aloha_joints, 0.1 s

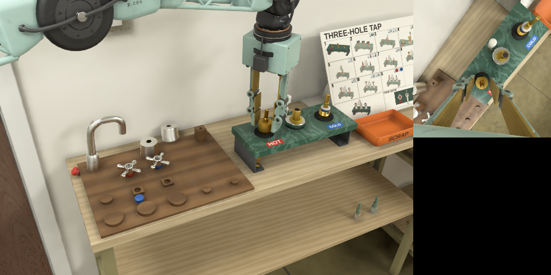R joints -11 79 23 0 76 161, 1136 216 117, 3 0 -100, 50 -87 1, 48. Torso joints 212. Camera 588 -576 720, 35 74 -57, 91 -42 1
[-0.194, 1.380, 0.403, -0.002, 1.326, 2.812, 0.28, 0.212]

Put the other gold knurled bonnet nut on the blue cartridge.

[-0.192, 1.347, 0.441, 0.002, 1.315, 2.805, 0.28, 0.212]
